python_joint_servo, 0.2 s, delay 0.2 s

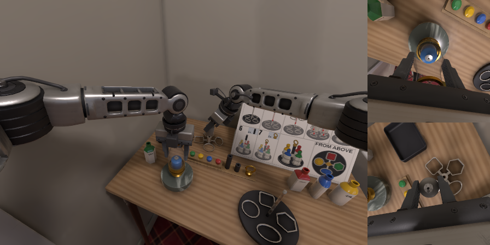R joints 86 33 -99 63 -78 52 -21, 631 -166 124, 32 35 -88, 74 -68 0, 37. L joints 94 7 -104 75 97 -78 -130, 476 -13 131, 0 0 -100, -29 -96 0, 57. Torso joints 428. Base. Camera 127 -8 518, 81 -7 -58, -9 -100 0
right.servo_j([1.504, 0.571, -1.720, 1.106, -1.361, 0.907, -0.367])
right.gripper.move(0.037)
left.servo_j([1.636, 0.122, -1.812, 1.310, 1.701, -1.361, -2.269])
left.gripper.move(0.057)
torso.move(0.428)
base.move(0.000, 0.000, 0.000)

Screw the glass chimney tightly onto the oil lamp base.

right.servo_j([1.502, 0.571, -1.721, 1.105, -1.362, 0.905, -0.368])
right.gripper.move(0.034)
left.servo_j([1.620, 0.124, -1.791, 1.308, 1.681, -1.377, -2.647])
left.gripper.move(0.047)
